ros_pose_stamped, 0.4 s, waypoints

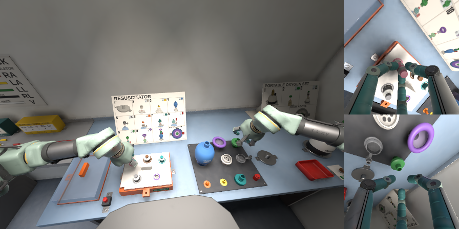R 475 -418 145, 46 -21 -87, 89 8 45, 31, tips 0 -24 147, 20 12 146, -20 12 147. L 443 141 92, 32 -9 -94, 91 -26 34, 18, tips 0 17 146, 14 -8 146, -15 -8 146. Base. Camera 110 -12 616, 77 -10 -63, -12 -99 0
right_pose: {position: {x: 0.4751, y: -0.4179, z: 0.1454}, orientation: {x: 0.674, y: 0.692, z: 0.087, w: 0.245}}
right_gripper: {position: 0.0309}
right_thumb: {thumb_x: 0.0000, thumb_y: -0.0236, thumb_z: 0.1470}
right_index: {index_x: 0.0203, index_y: 0.0117, index_z: 0.1464}
right_middle: {middle_x: -0.0201, middle_y: 0.0116, middle_z: 0.1467}
left_pose: {position: {x: 0.4433, y: 0.1413, z: 0.0920}, orientation: {x: 0.786, y: 0.594, z: 0.103, w: 0.136}}
left_gripper: {position: 0.0178}
left_thumb: {thumb_x: 0.0000, thumb_y: 0.0170, thumb_z: 0.1457}
left_index: {index_x: 0.0143, index_y: -0.0082, index_z: 0.1461}
left_middle: {middle_x: -0.0150, middle_y: -0.0083, middle_z: 0.1463}
base: {forward: 0.0000, left: 0.0000, turn_left: 0.000}

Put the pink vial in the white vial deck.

right_pose: {position: {x: 0.4752, y: -0.4180, z: 0.1454}, orientation: {x: 0.677, y: 0.691, z: 0.084, w: 0.241}}
right_gripper: {position: 0.0305}
right_thumb: {thumb_x: 0.0000, thumb_y: -0.0245, thumb_z: 0.1471}
right_index: {index_x: 0.0207, index_y: 0.0118, index_z: 0.1465}
right_middle: {middle_x: -0.0196, middle_y: 0.0113, middle_z: 0.1466}
left_pose: {position: {x: 0.4433, y: 0.1428, z: 0.0885}, orientation: {x: 0.789, y: 0.596, z: 0.091, w: 0.118}}
left_gripper: {position: 0.0042}
left_thumb: {thumb_x: 0.0000, thumb_y: 0.0146, thumb_z: 0.1441}
left_index: {index_x: 0.0090, index_y: -0.0057, index_z: 0.1435}
left_middle: {middle_x: -0.0095, middle_y: -0.0057, middle_z: 0.1435}
base: {forward: 0.0002, left: -0.0002, turn_left: 0.001}
